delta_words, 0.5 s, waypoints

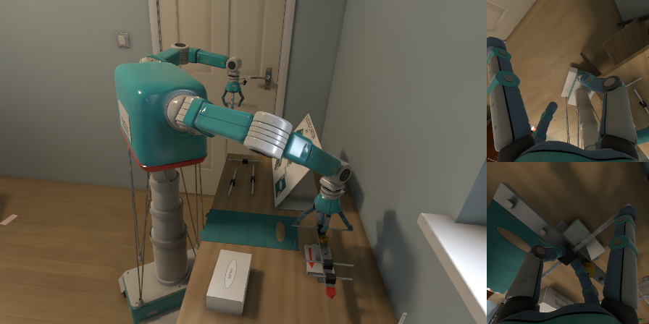R 290 668 796, -1 100 0, -9 0 -100, 13, tips 0 -13 122, 88 0 116, 0 14 123, -84 0 117. L -32 561 1647, -1 100 0, 100 1 1, 54, tips 0 34 123, 96 0 109, 0 -34 123, -95 0 110. Base. Camera 780, 2 49 87, 100 -5 0

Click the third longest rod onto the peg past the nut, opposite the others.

R up 14 away 1 tipaway 0 open 15t500490500i502500499m500510500r497500498 L right 0t500500500i500500500m500500500r498500498 B500500500
